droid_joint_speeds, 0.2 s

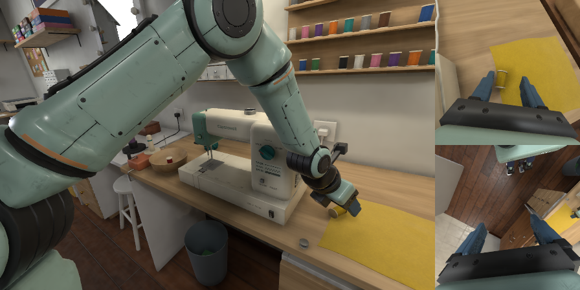R joints -22 -3 9 80 -20 107 24, 270 -170 493, 0 0 -100, 0 100 0, 94. L joints 3 41 -23 100 3 -10 173, 532 364 57, 61 19 -77, 30 -95 0, 56. Torso joints 329. Camera 183 -5 422, 10 92 -39, 99 -14 -9

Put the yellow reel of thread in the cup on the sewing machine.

[0.00, 0.00, 0.00, 0.00, 0.00, 0.00, 0.01, 0.00, 0.40, 0.03, 0.38, -0.02, 0.33, -0.11, -0.56, 0.40, 0.000]
